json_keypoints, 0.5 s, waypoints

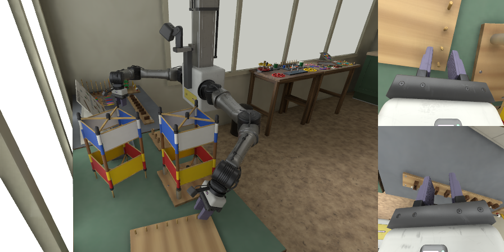R 539 -103 138, 0 0 -100, 57 -82 0, 32. L 411 804 42, 47 -6 -88, -13 -99 0, 32. Camera 658 1256 676, -35 -80 -48, -91 41 -1
{"right": {"points": [538.8, -103.1, 257.6, 524.3, -81.7, 137.6, 554.1, -124.8, 137.7]}, "left": {"points": [354.9, 810.7, 147.7, 407.6, 777.6, 41.9, 414.3, 829.5, 41.9]}}

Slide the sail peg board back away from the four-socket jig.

{"right": {"points": [538.8, -102.7, 257.6, 524.3, -81.3, 137.5, 554.1, -124.4, 137.7]}, "left": {"points": [275.7, 841.1, 241.8, 328.5, 807.9, 136.0, 335.2, 859.8, 136.0]}}
